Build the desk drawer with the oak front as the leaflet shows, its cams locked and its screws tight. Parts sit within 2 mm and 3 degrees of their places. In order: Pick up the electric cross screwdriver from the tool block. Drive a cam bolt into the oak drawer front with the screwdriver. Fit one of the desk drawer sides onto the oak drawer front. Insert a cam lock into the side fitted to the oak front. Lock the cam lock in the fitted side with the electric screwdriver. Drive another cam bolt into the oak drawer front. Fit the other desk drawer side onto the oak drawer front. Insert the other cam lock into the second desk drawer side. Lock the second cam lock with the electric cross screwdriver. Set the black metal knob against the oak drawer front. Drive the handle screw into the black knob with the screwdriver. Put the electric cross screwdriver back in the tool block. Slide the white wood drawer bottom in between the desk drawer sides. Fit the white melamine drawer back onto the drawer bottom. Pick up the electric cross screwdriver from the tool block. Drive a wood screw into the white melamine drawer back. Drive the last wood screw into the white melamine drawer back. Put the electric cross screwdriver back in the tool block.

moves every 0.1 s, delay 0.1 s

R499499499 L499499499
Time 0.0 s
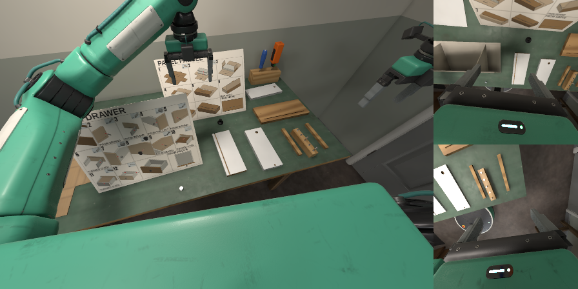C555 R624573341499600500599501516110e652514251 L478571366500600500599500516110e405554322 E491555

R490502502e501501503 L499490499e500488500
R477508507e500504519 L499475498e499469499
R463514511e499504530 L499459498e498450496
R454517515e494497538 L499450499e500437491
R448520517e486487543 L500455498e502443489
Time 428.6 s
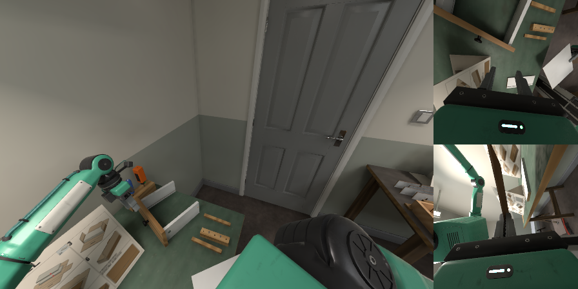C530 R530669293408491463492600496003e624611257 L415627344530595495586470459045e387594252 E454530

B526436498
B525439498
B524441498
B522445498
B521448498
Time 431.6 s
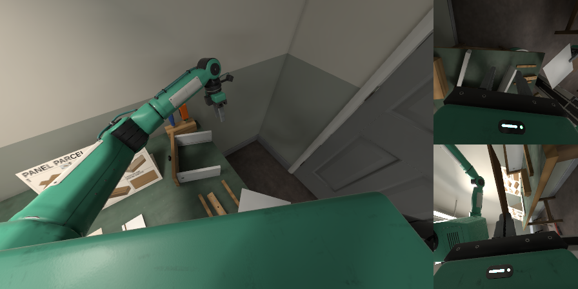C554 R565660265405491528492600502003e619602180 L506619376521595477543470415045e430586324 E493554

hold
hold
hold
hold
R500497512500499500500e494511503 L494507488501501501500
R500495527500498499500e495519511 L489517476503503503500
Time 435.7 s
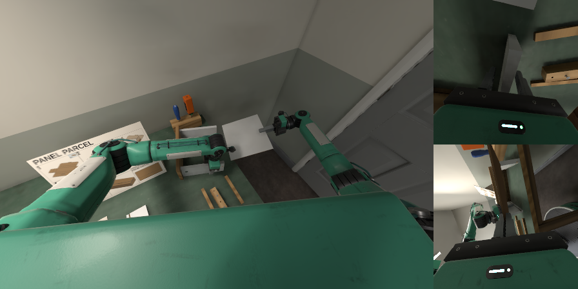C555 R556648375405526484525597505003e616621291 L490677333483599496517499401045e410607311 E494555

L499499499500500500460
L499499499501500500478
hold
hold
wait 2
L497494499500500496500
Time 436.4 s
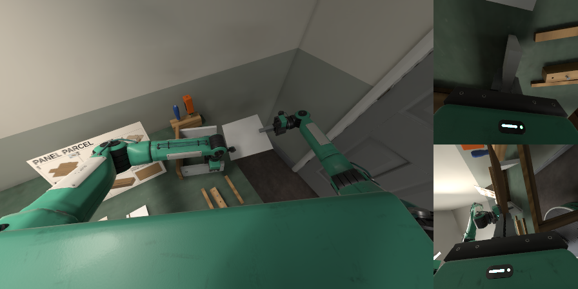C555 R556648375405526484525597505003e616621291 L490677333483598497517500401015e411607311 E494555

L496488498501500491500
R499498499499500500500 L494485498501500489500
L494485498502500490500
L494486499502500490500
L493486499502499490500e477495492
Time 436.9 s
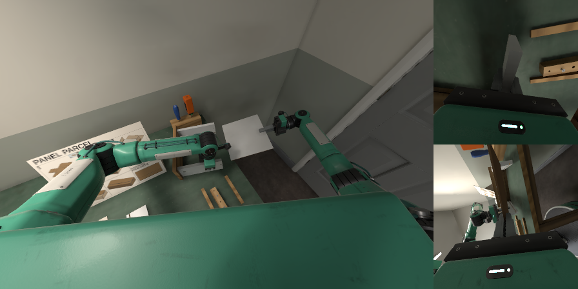C555 R556648375405526483526597504003e616621291 L488672333496600500517500401015e401606308 E494555

L493486498502499490500e476494491
L493487498502500491500
L495492499501500494500
hold
hold
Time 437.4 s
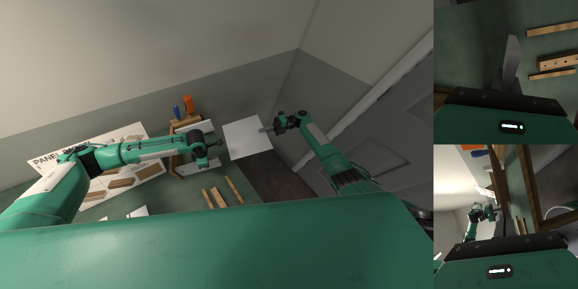C555 R556648375405526484526597504003e616621292 L486666333512599502517500401015e391604304 E494555

R499499499
hold
L499499499
R494500498
R489502497501501501500
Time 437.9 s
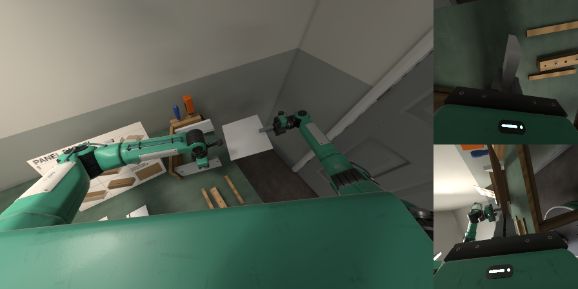C555 R556648375405526484526597504003e615621291 L486666333512599502517500401015e390604304 E494555

R486503497
R487502497
R487502497
R487502497
R487502497
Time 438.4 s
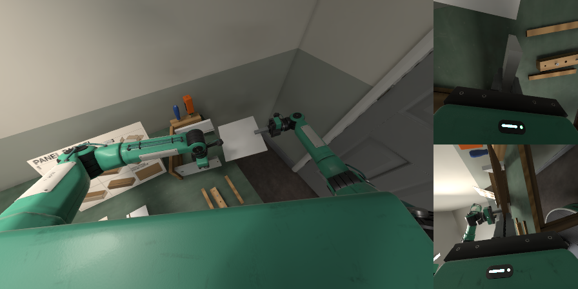C555 R549651374405526485525597505003e613624290 L486666333512599502517500401015e390604304 E494555

R487502498501501501500
R492501498
hold
hold
hold
hold
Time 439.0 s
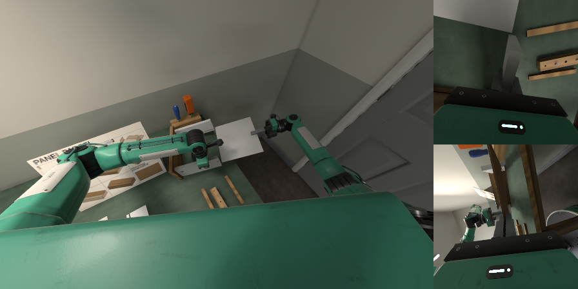C555 R545652374404525486525597505003e612626290 L486666333512599502517500401015e390604304 E494555

hold
R499498499
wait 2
R498498498
R496498497
R495498496500501500500
R494498497
R495499498
R494500498
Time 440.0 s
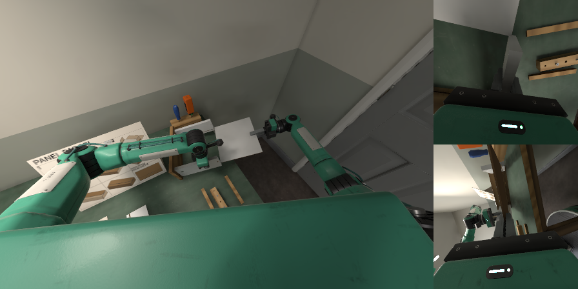C555 R544652373404526486525597505003e612626289 L486666333512599502517500401015e390604304 E494555

R500498499 L499499499500500500500
hold
hold
hold
hold
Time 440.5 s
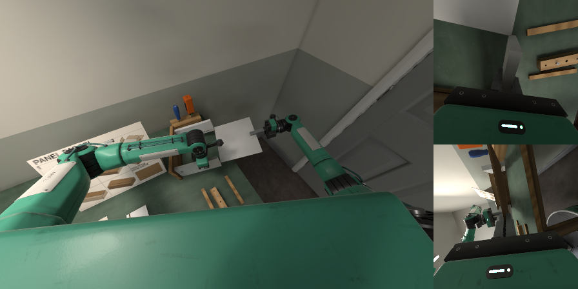C555 R544652373404525486525597505003e612626288 L485666333511599502516500401015e391604304 E494555

hold
R499499499
hold
R498500499
hold
R498500498
hold
R498500498
hold
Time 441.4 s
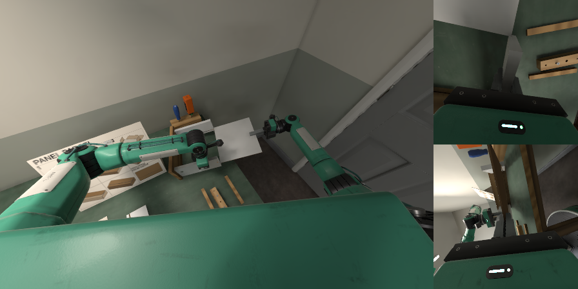C555 R544652373404525486525597505003e611626289 L485666333511599502516500401015e391604304 E494555

hold
R498499499501501500500
R498500499
hold
R499500499
hold
R498500499
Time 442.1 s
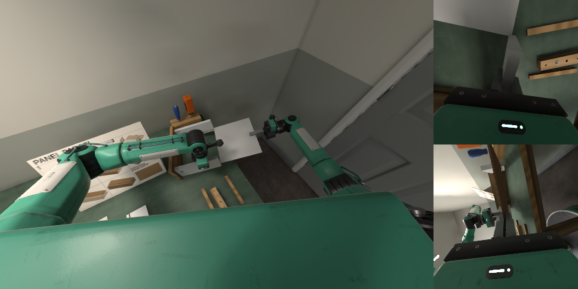C555 R544653373404525486525597505003e611626289 L485666333511599502516500401015e391604304 E494555

R498500499
hold
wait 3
R499500499
hold
R499499499501501500500 L500498499
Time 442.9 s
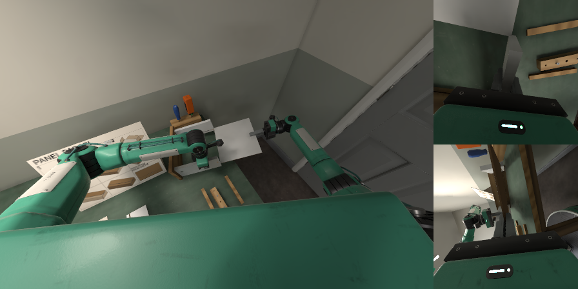C555 R544653373404525487525597505003e611626289 L485666333511599502517500401015e391604304 E494555

R499499499
hold
R498500498501501500500
hold
hold
R498499499
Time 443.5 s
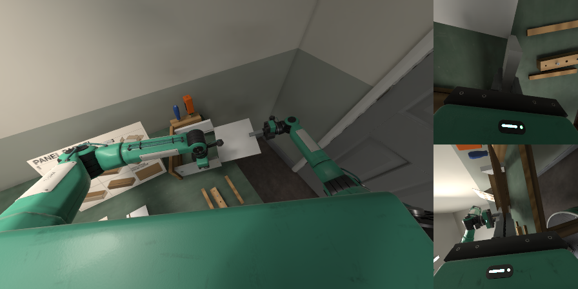C555 R543654373404525488524597505003e611627287 L486666333511599502517500401015e391604304 E494555

hold
R498500499
hold
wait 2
R499498497
R499497496501499499500
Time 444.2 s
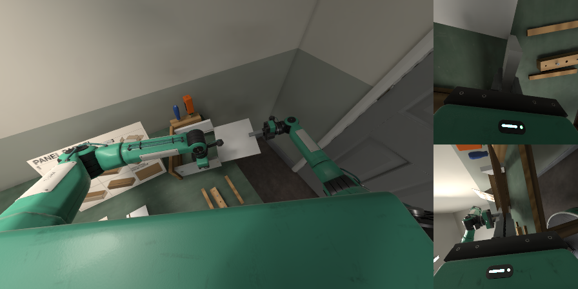C555 R543654373404525488524597505003e611627288 L485666333511599502517500401015e391604304 E494555

R499496495
R500496495
R500497496
hold
hold
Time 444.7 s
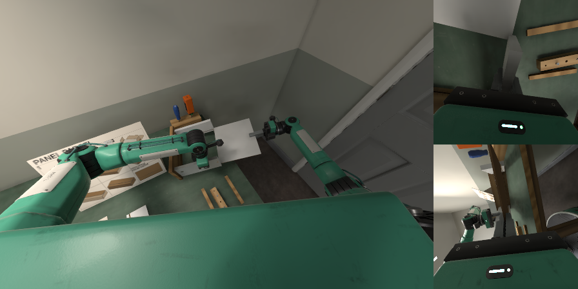C555 R543653371404526488525597506003e612627286 L486666333511599502517500401015e391604304 E494555

hold
R499499498
hold
R498499498500498499500
hold
R498500498499498500500
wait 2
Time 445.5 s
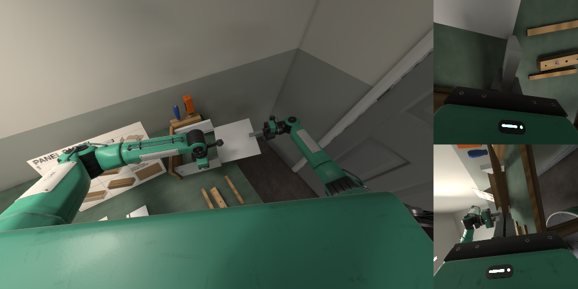C555 R543653371404526488525597506003e612627286 L485666333511599502517500401015e391604304 E494555

R498499498499498499500
hold
hold
R498499498
R498500498499499500500
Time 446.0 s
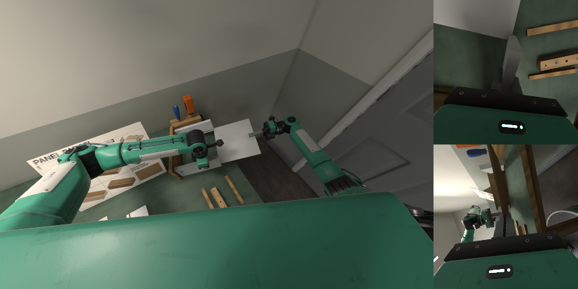C555 R543653371404526487525597505003e612627287 L486666332511599502516500401015e391604304 E494555

hold
hold
R499499498
hold
hold
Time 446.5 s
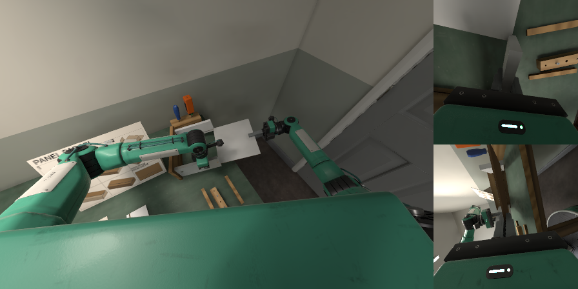C555 R542654371404525487525597504003e611627287 L485666333511599502516500401015e391604304 E494555

R498499498499498499500
R496499499
R494500499499498500500
R494500499499498500500
R494499499
